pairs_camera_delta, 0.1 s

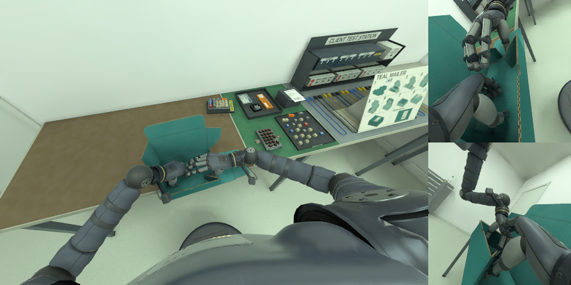R -59 133 588, -74 52 42, -63 -33 -70, 96, tips 14 -13 122, 21 106 124, 4 106 125, -13 107 122, -28 103 103. L -142 166 632, 0 59 81, -70 58 -42, 41, tips 15 -18 124, 21 -75 125, 4 -73 124, -13 -75 121, -27 -78 109. Base. Head -15 54. Camera 1427, 0 -59 -81

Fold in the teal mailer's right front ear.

R: position x=-7 y=+12 z=-8 rotation rx=+0.0 ry=+0.0 rz=+0.2 grip=-1 thumb thumb_x=+1 thumb_y=+1 thumb_z=+1 index index_x=+0 index_y=+0 index_z=+1 middle middle_x=-1 middle_y=+0 middle_z=+0 little little_x=+0 little_y=+1 little_z=+0 | L: position x=-1 y=+9 z=+10 rotation rx=-0.2 ry=+0.0 rz=+0.1 grip=-16 thumb thumb_x=+0 thumb_y=-8 thumb_z=+0 index index_x=+0 index_y=+3 index_z=+0 middle middle_x=+0 middle_y=+1 middle_z=+0 ring ring_x=+0 ring_y=-1 ring_z=+0 little little_x=-1 little_y=+0 little_z=+0 | base forward=+0 left=+0 turn_left=+0.0
